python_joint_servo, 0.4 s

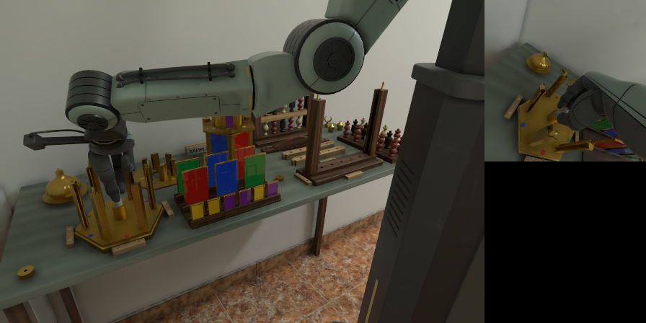R joints -104 30 57 -39 -80 83, 49 630 94, 4 2 -100, 90 44 4, 8, tips 19 41 149, 31 68 150, 8 68 149, -13 51 68. Torso joints 753. Base. Camera -457 284 423, 89 12 -43, 13 -99 -1
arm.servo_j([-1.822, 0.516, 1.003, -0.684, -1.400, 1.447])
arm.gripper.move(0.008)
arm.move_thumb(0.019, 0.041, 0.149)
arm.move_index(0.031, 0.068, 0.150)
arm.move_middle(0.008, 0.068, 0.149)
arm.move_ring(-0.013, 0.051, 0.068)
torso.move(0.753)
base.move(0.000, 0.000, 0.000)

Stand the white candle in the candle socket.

arm.servo_j([-1.821, 0.517, 1.002, -0.684, -1.400, 1.446])
arm.gripper.move(0.012)
arm.move_thumb(0.019, 0.040, 0.149)
arm.move_index(0.031, 0.070, 0.150)
arm.move_middle(0.007, 0.071, 0.149)
